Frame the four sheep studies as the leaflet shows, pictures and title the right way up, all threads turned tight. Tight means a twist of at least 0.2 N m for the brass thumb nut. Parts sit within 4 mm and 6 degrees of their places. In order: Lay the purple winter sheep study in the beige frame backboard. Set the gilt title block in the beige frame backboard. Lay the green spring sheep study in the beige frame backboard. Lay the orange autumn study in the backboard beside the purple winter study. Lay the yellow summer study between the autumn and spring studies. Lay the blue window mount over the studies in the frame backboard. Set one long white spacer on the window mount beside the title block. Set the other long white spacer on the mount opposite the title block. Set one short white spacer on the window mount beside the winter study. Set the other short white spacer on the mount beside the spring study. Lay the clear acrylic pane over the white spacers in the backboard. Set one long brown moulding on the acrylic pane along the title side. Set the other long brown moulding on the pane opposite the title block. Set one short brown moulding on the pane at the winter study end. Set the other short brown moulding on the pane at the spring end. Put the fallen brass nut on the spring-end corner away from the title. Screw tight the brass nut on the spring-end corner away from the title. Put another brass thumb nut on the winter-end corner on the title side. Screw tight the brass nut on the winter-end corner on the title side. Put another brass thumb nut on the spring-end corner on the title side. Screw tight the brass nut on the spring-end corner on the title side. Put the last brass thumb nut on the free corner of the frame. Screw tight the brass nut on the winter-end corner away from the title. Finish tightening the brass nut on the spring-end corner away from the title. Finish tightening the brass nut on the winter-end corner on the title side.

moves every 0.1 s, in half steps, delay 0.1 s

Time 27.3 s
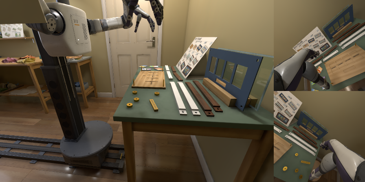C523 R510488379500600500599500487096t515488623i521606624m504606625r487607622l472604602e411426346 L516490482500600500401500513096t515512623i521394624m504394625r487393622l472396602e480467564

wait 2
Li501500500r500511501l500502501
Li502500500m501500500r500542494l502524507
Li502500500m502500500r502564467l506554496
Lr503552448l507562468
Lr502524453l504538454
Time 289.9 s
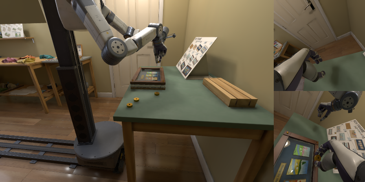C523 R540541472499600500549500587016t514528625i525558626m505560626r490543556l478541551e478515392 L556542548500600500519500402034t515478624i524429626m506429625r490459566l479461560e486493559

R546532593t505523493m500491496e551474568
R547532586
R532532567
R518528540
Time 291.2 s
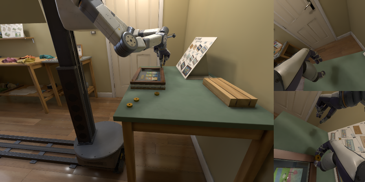C523 R552552497500600500549500587017t515528625i525559626m505560625r490543556l478541551e489509413 L556542548500600500519500402034t515478624i524429626m506429625r490459566l479461560e486493559

R497504499
R500504500
R500504500
R498506501
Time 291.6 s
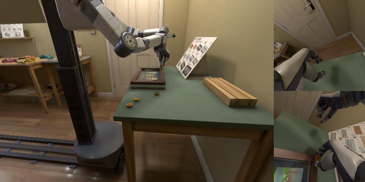C523 R552553497500600501548499588017t514528625i524559626m505560625r490543556l478541551e489510413 L556542548500600500519500402034t515478624i524429626m506429625r490459566l479461560e486493559

R500506500
R500506500
R500504500
R499502498499498498500
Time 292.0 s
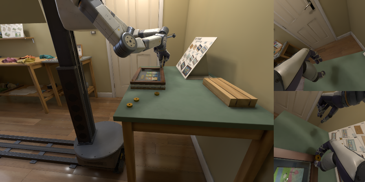C523 R552554497500600501548499588017t514528625i524559626m505560625r490543556l478541551e488510413 L556542548500600500519500402034t515478624i524429626m506429625r490459566l479461560e486493559

hold
R500500500500500500500
hold
hold
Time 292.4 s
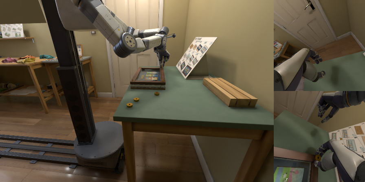C523 R552554497501600500548499588017t514528625i524559626m505560625r490543556l478541551e488510413 L556542548500600500519500402034t515478624i524429626m506429625r490459566l479461560e486493559

Rt502517496i498489496m500493497 L500502487e507490501
Rt501506499i499496499m500498499 L497502472e513484500
Rt500499500i500501500m500501500 L496504457e519482493
R501496497t500497500i499504500m500503500 L497504445e522482486
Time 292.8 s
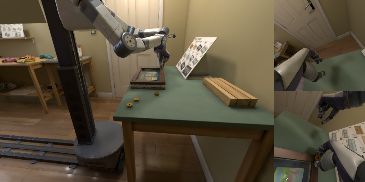C523 R552554497501600500548499588018t514527625i525559626m505560626r490543556l478541551e488510413 L555543544500600500520500402034t515478624i524429626m506429625r490459566l479461560e488491559

R499474494500498500500t500495500i500505500m500505500 L496506439e526482480
R496456484500492500500t500492499i500513498m500510499r500498504l500500503 L496506437e526484476
R489466452500472500500t501498499i499511498m501509499r500499503l500499503 L496506437e526486471
R483488419500454500500i499506499m501505500r500498507l501498506 L496506435e524488467
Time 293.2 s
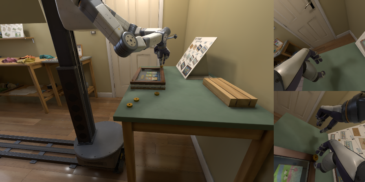C523 R551548494501600500543499590033t514521625i525569626m505568625r490542558l478541553e489509411 L554544531500600500520500402034t515478624i524429626m506429625r490459566l479461560e493488555

R481498402500446500500t500503500i499500500r500499504 L496506435e522490464
R480500400501444502500t500502500m500499500r500500504l500500503 L496506435e521492462
R481502402501444502500i500498500m500499500r500500502l500500502 L496506437e519494459
R479502403498442501500r500500502l500500502 L496506437e517496455
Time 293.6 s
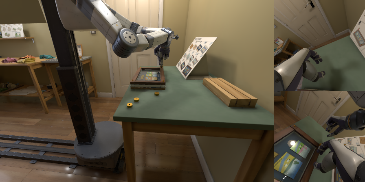C523 R546548474501600501505499600033t515523624i524571625m506571625r490541563l478540557e490507395 L553545517500600500520500402034t515478624i524429626m506429625r490459566l479461560e498485547

R478502401498442501500 L496506437e515498454
R477502399499444503500r500500502 L495506437e514500452
R480502400501444502500r500499501 L495506442e510500454
R481502402501444502500r500499501 L496504448e509500457
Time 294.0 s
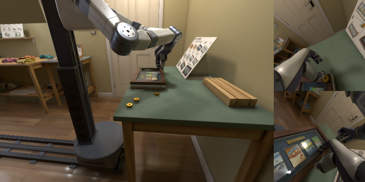C523 R542548453501600500465500593032t515523624i524570625m506570625r490541565l479539559e490503382 L552547504500600500520500402034t515478624i524429626m506429625r490459566l479461560e501485537

R478504401499442503500 L496506462e506502468
R476502402498442501500 L499508476
R478502401498444501500
R478502401498444501500
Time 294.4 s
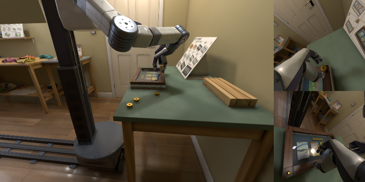C523 R537548432501600501429500571032t515523624i524570625m506570625r490540566l479539559e490498373 L552548496500600500519500402034t515478624i524429626m506429625r490459566l479461560e502485530

R478502401498444501500e502468461
R480502400498442501500e507450452 L500500500
R480502400498442501500e507444449
R478504401499444503500e504444451
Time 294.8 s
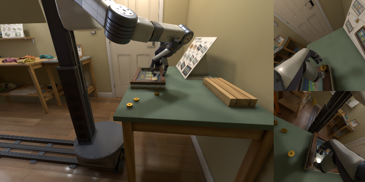C523 R532549411501600500407501536032t515523624i524570625m506570625r490540566l479539559e490491364 L552548496500600500519500402034t515478624i524429626m506429625r490459566l479461560e502485530

R480512409499448503500e497456459
R482522422498456501500e496466471
R487536448498470501500e497484486
R497540477500486500500
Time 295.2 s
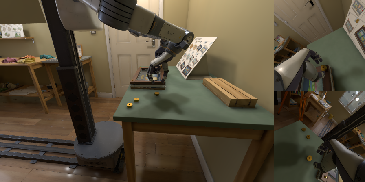C523 R528552393500600500400500501032t515523624i524570625m506570625r490540566l479539559e490481355 L552548496500600500519500402034t515478624i524429626m506429625r490459566l479461560e502485530

R499530494
hold
hold
hold
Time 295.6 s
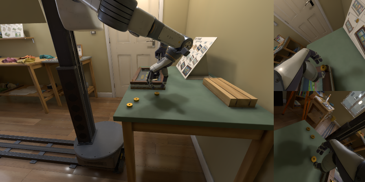C523 R528557391500600500400500498032t515523624i524570625m506570625r490540566l479539559e490482355 L552548496500600500519500402034t515478624i524429626m506429625r490459566l479461560e502485530

R501522502 L497514499
R502544504499502498500 L497528499500502500500
R500548504 L497532499
R501538502 L500524500
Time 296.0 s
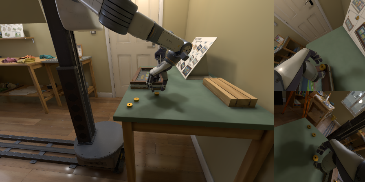C523 R528563392501600500400501498032t515523624i524570625m506570625r490540566l479539559e490484357 L551552496500600500519500402034t515478624i524429626m506429625r490459566l479461560e501487529

R500520500 L500514500
hold
hold
hold
Rt500505500i500496500m500495500 Lt500495500i500506500m500505500
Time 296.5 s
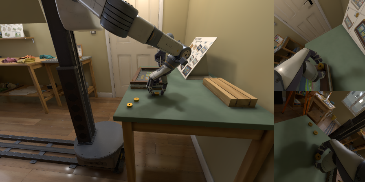C523 R528567392501600500400501498032t515523624i524570625m506570625r490540566l479539559e490486359 L551554496500600500519500402034t515478624i524429626m506429625r490459566l479461560e501488528

hold
Ri500496500m500495500 Lt500495500i500507500m500505500
Rt500504500i500496500m500495500 Lt500495500i500507500m500505500
Rt500504500i500496500m500495500 Lt500495500i500507500m500505500
